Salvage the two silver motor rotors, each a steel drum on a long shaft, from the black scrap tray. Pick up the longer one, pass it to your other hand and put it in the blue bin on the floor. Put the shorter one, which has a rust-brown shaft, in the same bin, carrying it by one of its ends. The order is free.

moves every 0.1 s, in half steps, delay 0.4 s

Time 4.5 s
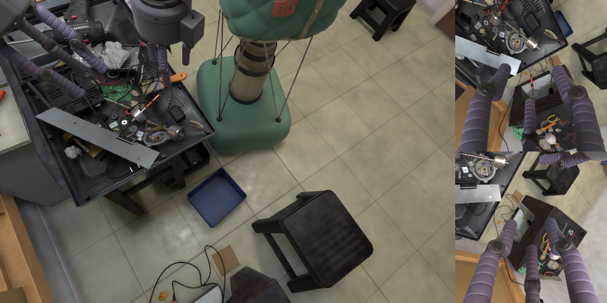C567 R456575307549587494585453525039e456472377 L481595330496600502588503548056e544492379

R502548504e497560495 L501548502e496560497
R501550502e497560495 L502550504e496560497
R502550504e497560495 L502552504e496562497
R501552502e497560495 L502552504e496562497
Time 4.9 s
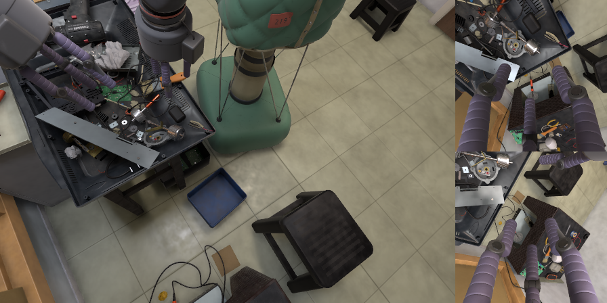C567 R456584307550587494585453525039e456481377 L481604330496600502588503548056e544501379

R501550502e498560496 L501550502e496562497
R501552502e497562495 L501552502e496562497
R502552504e498562496 L501552502e496562497
R502552504e498562496 L502554504e496564497
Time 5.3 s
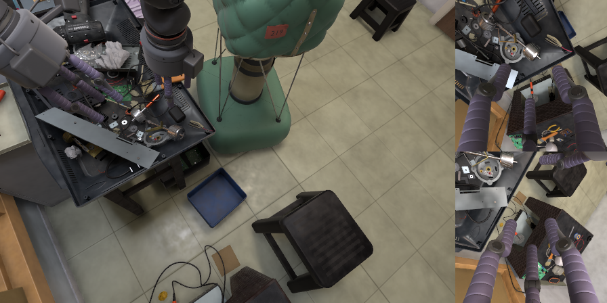C567 R456595307550587494585453525039e456492377 L481615330496600502588503548056e544513379

R501552502e497562495 L501554502e496564497
R501550502e497560495 L502552504e496562497
R503550501e497560495 L503550501e496560497
R503544501e499558498 L503544501e499558498
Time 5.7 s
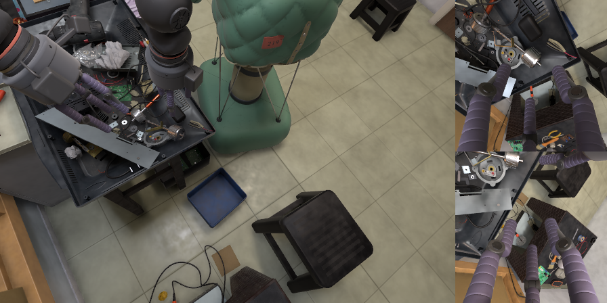C567 R456603307550587494585453525039e456500377 L481623330496600502588503548056e544520379

R504536503e500552500 L503536501e500554500
R502524504e499538498 L502526504
R502512504e498524496
hold
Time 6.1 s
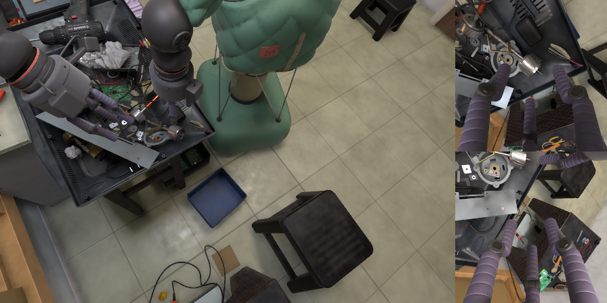C567 R456613307550587494585453525039e456509377 L481633330496600502588503548056e544530379

hold
hold
L501512493
R501498502 L499524485
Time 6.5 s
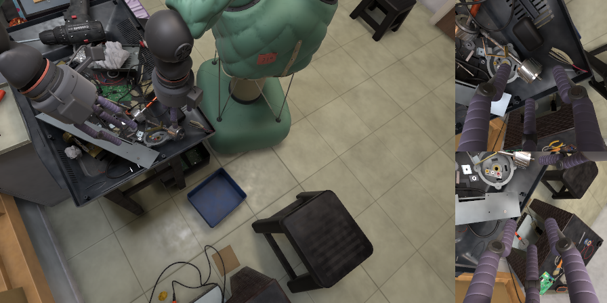C567 R456617307550587494585453525039e457516378 L481637330496600502588503548056e544536379

L496542475
L494552471500502500500
L497554477
L500550487
L500542496
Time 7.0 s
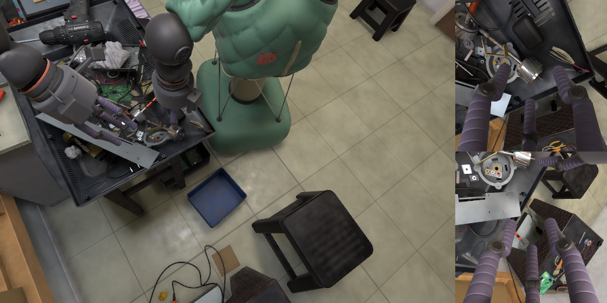C567 R456617307549587494585453525039e457516378 L481640328496600502588503548056e543540377

L500534500
L501522502
hold
hold
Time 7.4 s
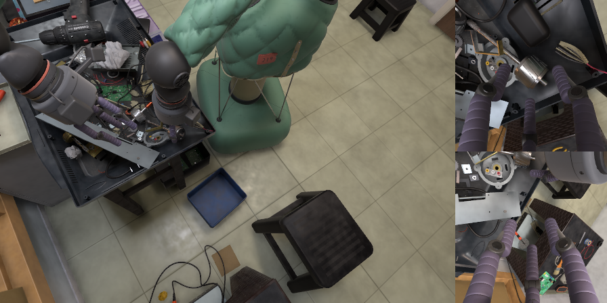C567 R456617307549587494585453525039e457516378 L480649325496600503588502547056e541548375

L502498504500500500460
L502496504500500500460
L502496504500500500460
L501496502500500500460
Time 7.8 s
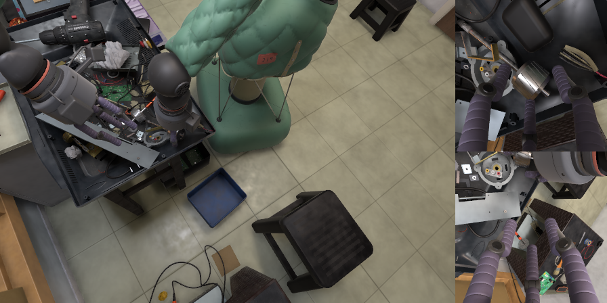C567 R456617307549587494585453525039e457516378 L480653324496600502588503547056e541550374

L501496502500500500490
L501496502500500500490
L501496502500500500490
hold
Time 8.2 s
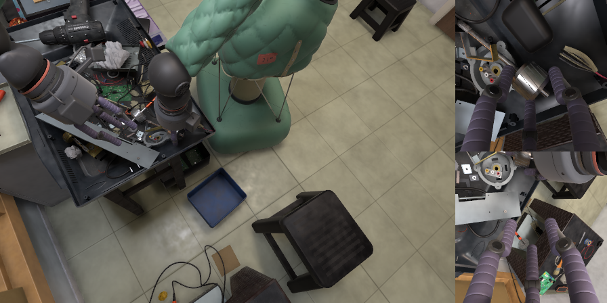C567 R456617307550587494585453525039e457516378 L480653325496600502588502547047e541550374

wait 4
L509488495495500496500
L518478491493500490500
L528464484489500483500
L531454482487500480500
L542448476489500483500
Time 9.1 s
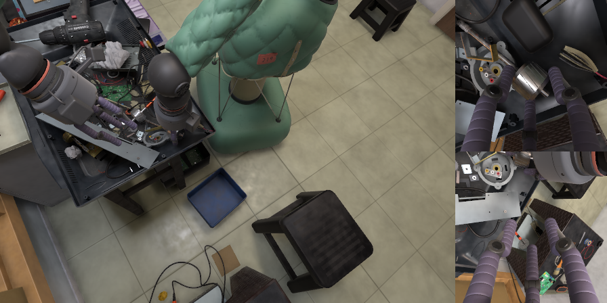C567 R456617307550587494585453525039e457516378 L480653325496600503588502547047e540550374

L551448472
L560446467
L558440468501500502500
L544418480506498512500
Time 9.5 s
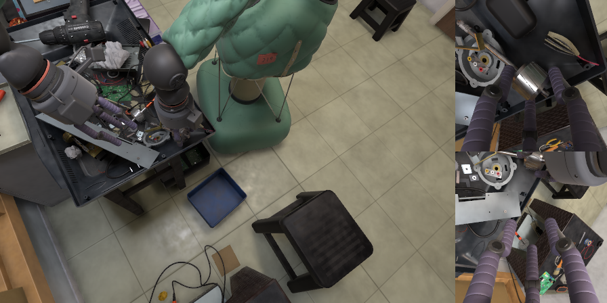C567 R456617307550587494585453525039e457516378 L485647321507600496588496547046e541547376

L530400493512498523500
L533400503515494533500
R504496503 L547420508516490539500
R517494507499500498500 L564448510516486541500
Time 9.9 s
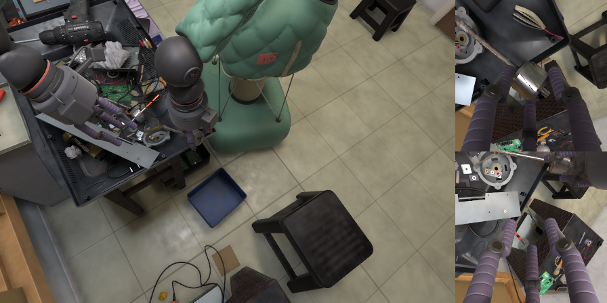C567 R456618307550587494585453525039e457516378 L494638316506600496588496547047e548540374

R538488512499500494500 L575466511516484544500
R569482521499500489500 L586480514515484542500
R596476529498498487500 L592484513515484542500
R617472535498498483500 L595492514515484542500
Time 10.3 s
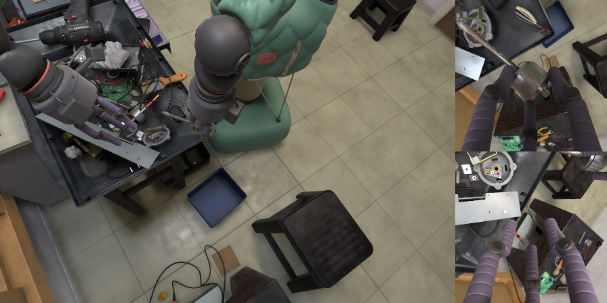C567 R456617307550587494585453525039e456516378 L500624316488599503586509551046e559530374

R626470535498500483500 L596496512515484542500
R629470537497500481500 L597500513515484542500
R629470537497500481500 L599502512515484542500
R630470539497498481500 L601504513515484542500
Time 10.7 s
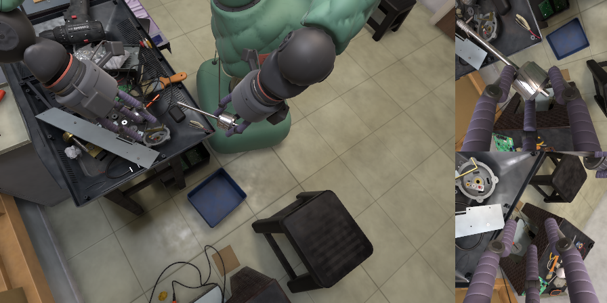C567 R471614311556583494581448526039e460511382 L516621318460591510575526561046e583520374

R631470536499498480500 L603506512515484542500
R631470536498500479500 L603508512515484542500
R629468537496500479500 L605510512515484542500
R625470537497500481500 L603510512514486540500
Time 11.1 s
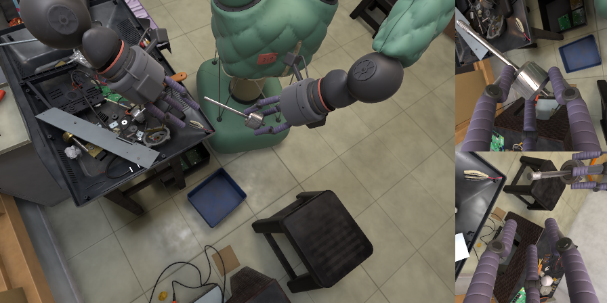C567 R491610316563577493576441527039e465507386 L531622320440579512562536570046e597520374

R616470533498500483500 L598510511513486538500
R592478527499498485500 L578508512509490531500
R566482520 L556506509506492521500
R538488512499500494500 L532500506504496512500
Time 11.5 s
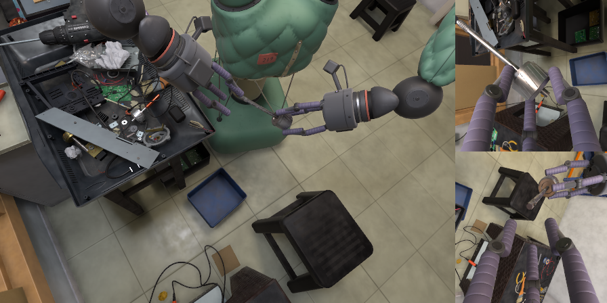C567 R513606322571569492569433528039e469503390 L549624322421560512545543579046e615525374

hold
hold
R501498502499500498500
hold
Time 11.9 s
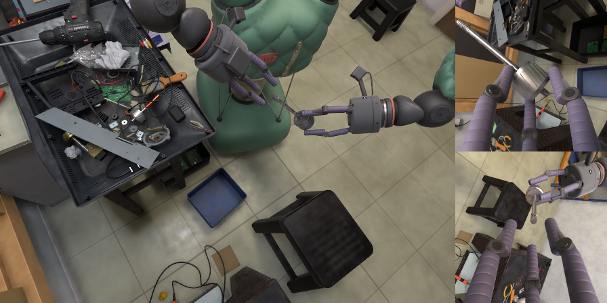C567 R528603327576564492563428529039e473501392 L562626323411545509532545583046e628532374

hold
hold
hold
hold
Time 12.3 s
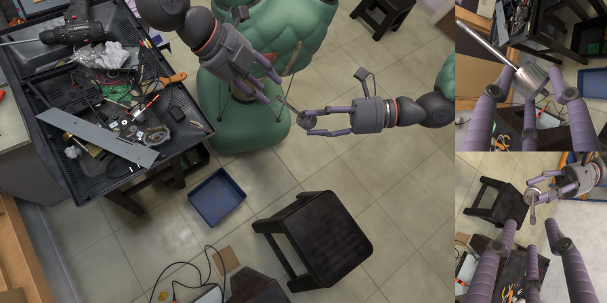C567 R529602327577563492562427529039e473501393 L563626323411544509531545584046e629533374

L498498501
hold
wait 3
R513506498499500503500
R525516496
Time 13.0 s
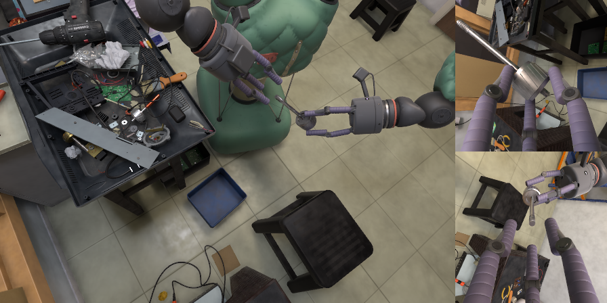C567 R529602327577563492562427529039e473501392 L563626323411544509531545584046e629533374

R540528495500500504500
R549534495
R546534497
R539528498
R522516500
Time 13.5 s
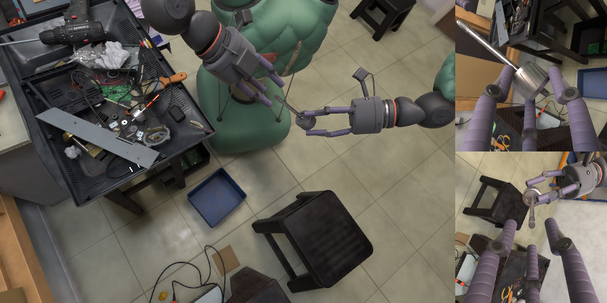C567 R533605326576564492563428529039e474502390 L563626323411544509531545584046e629533374

hold
hold
R501496502500500500461
hold
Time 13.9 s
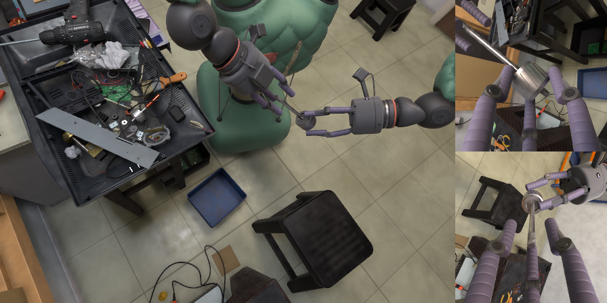C567 R539610325576565492564429529039e476504385 L563626323411544509531545584046e629533374

hold
hold
hold
hold
hold
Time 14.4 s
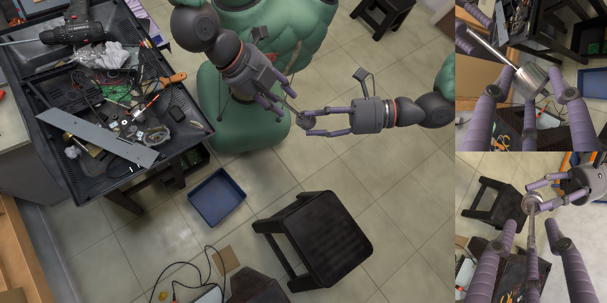C567 R540611325576565492564429529037e476504384 L563626323411544509531545584046e629533374

hold
hold
hold
L501496502500500500519
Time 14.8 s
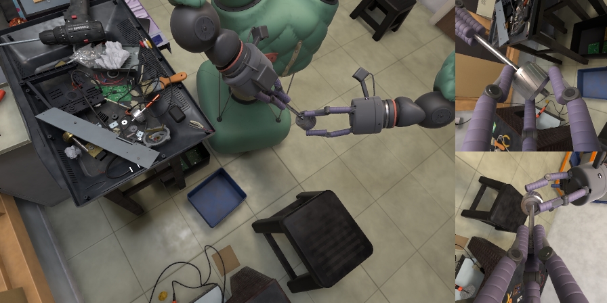C567 R540611325576565492564429529007e476504384 L563626323411544509531545584047e629533374

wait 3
R501496502
hold
L505494502
L516490501
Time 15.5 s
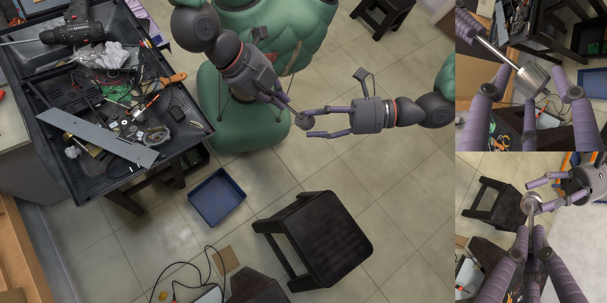C567 R540611325575565492564429529007e476504384 L563626323411544510531545584066e629533374

L530482498
L544476498
R500506500499500503500 L546474499498500501500
R499524498502500508500 L538478501
R496556493505500518500 L525482501
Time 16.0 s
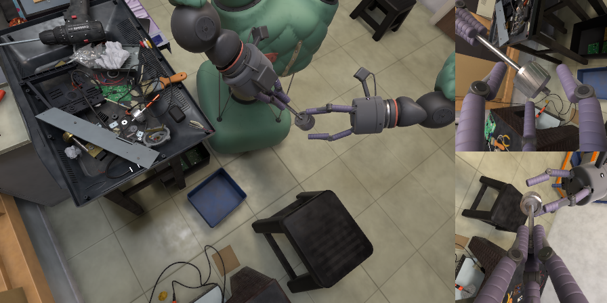C567 R540611325575565492564429529007e476504384 L563625323411544510531545584066e629532374

R494588488506500529500
R491614482507498535500
R490628480507498539500
R489634479507498539500
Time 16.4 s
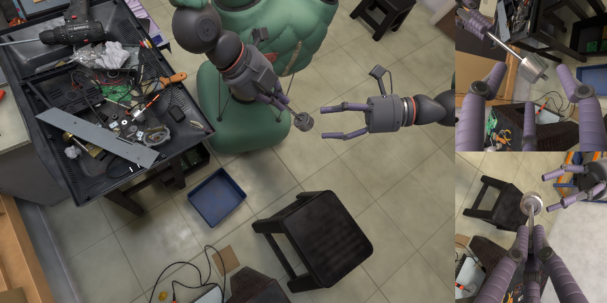C567 R540614325573568492567431528007e477505382 L571622322411544509531545584066e633531377

R491636478506500538500
R491636478505500536500
R492636480504500534500
R494634480502500530500
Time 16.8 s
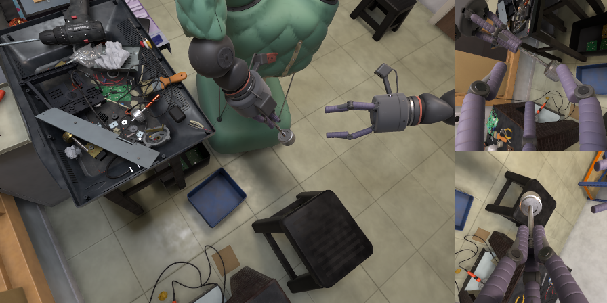C567 R538631322560580496578443526007e479511371 L572621322411544509531545584066e633530377

R496634479500500527500
R496634479498502523500
R494634480498502521500
R493636481497502520500
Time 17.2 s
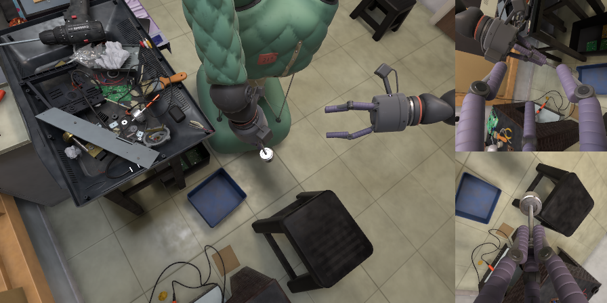C567 R537655318541591500588460525007e486524355 L572621322411544509531545584066e633530377

R491636482495502521500
R489636483491502522500
R487634484488504524500
R484632486483504524500
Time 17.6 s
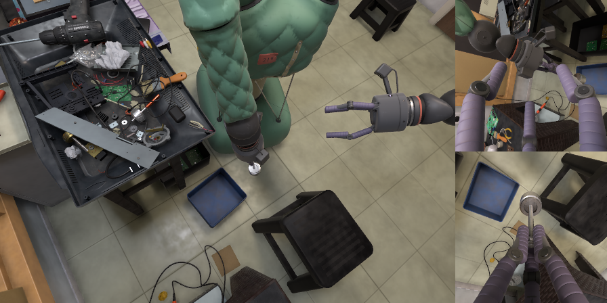C567 R536682314525597500594476525007e494547341 L572621322411544509531545584066e633530377

R479632486481504525500
R478634487478504527500
R473634487474506529500
R472630490473506530500
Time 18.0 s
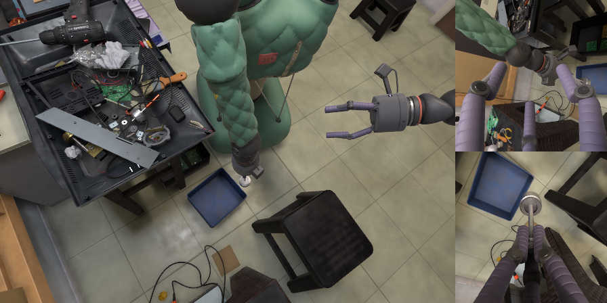C567 R534707311512599495596489524007e501570342 L572621322411544509531545584066e633530377

R469624491472506528500e543656566
R469618491473504525500e536648558
R468614490477504521500e528640546
R467608488480502517500e520632530
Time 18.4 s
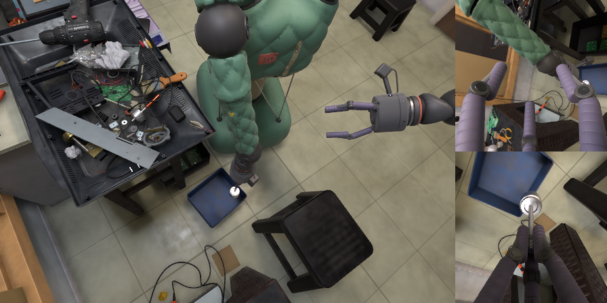C567 R532728308499599484597505523007e506590348 L572621322411544509531545584066e633530377

R467604488484500513500e511622517
R467602488488498508500e503616505
R469598487492498502500e497610508
R469590484495498498500e496600518
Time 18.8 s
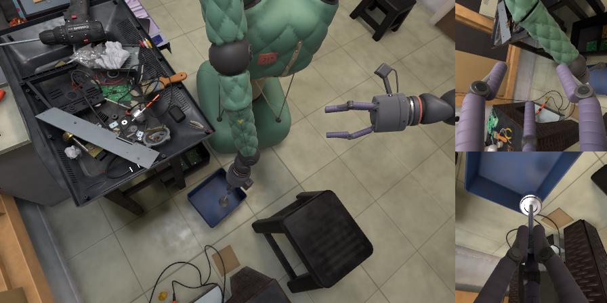C567 R527750307483594470596523518007e513615359 L572621322411544509531545584066e633530377

R476572488496498497500
R483550489496498500500
R489528492
hold
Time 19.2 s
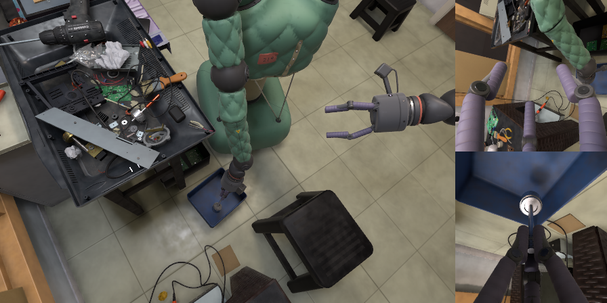C567 R521771304479590463594529517007e514640362 L572621322411544509531545584066e633530377

hold
hold
hold
hold
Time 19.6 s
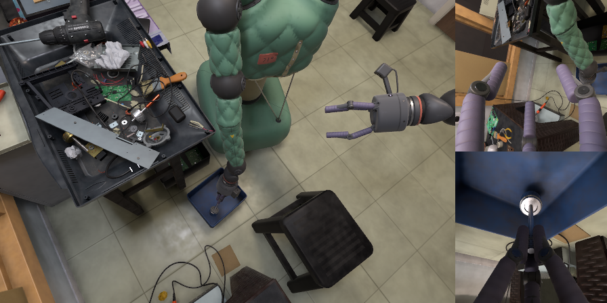C567 R519781303480590461594528517007e515649365 L572621322411544509531545584066e633530377

hold
R497496499
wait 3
R500496500500500500537 L482498500496502497500
L462498499492506493500
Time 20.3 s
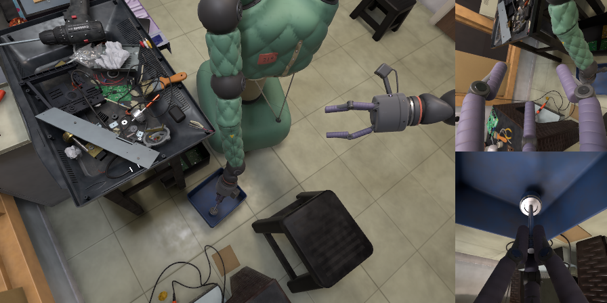C567 R518781302480590461594528517007e515649365 L572621322411544509531545584066e633530377

L429496498484512486500
L402496498478518480497
L385498498475522477500
L376500499471524474496
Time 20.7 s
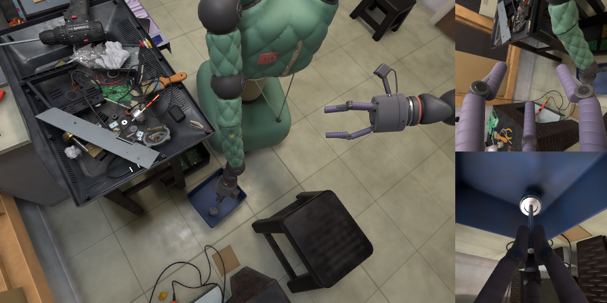C567 R518781302480590461594529517007e515649365 L571621322411545509532546583066e633530377

L377500500471524474500
L377500502470524473500
L380502503471522474500
L383502504471524474500
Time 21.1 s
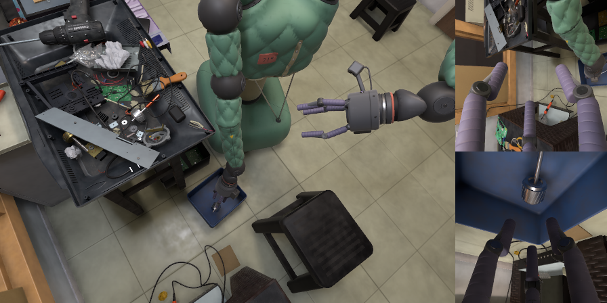C567 R518781302480590461594529517045e515649365 L554621321418556512546551573062e623526375

L384504506471524474500
L386504506468524473497
L387508511468524473500
L389508512469524475496
